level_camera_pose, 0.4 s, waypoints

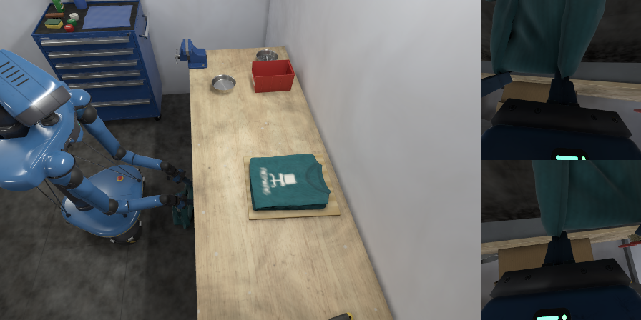R -285 1719 865, 73 64 26, -34 0 94, 3. L -325 1719 1018, 70 69 -19, 26 0 97, 3. Base. Camera 1991, 2 81 58, 100 -3 0
R429930466573564526466500594003 L419930505570569481526500597003 B500500500

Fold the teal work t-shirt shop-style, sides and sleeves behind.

R422917466573562530462500593000 L414917506575564482523500597000
